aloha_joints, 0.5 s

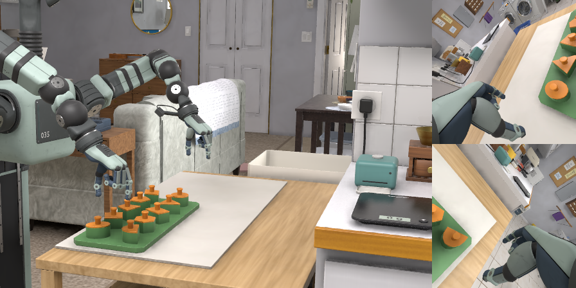R joints 153 30 11 113 18 -4 -30, 531 -258 918, 0 0 -100, 99 15 0, 42, tips 12 2 105, 12 76 106, 6 36 62, -8 34 55. L joints 139 61 53 125 59 7 -38, 471 248 919, 0 -1 -100, -98 17 0, 42, tips 13 -2 105, 12 -76 106, 5 -37 62, -8 -34 56. Torso joints 626. Base. Camera 1400 -1431 1305, -45 87 -18, 89 46 2
[2.418, 1.057, 0.932, 2.186, 1.037, 0.119, -0.663, 0.53, 0.013, -0.002, 0.105, 0.012, -0.076, 0.106, 0.005, -0.037, 0.062, -0.008, -0.034, 0.056, 2.666, 0.518, 0.190, 1.965, 0.312, -0.064, -0.522, 0.52, 0.012, 0.002, 0.105, 0.012, 0.076, 0.106, 0.006, 0.036, 0.062, -0.008, 0.034, 0.055, 0.626, 0.000, 0.000, 0.000]

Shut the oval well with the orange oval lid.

done
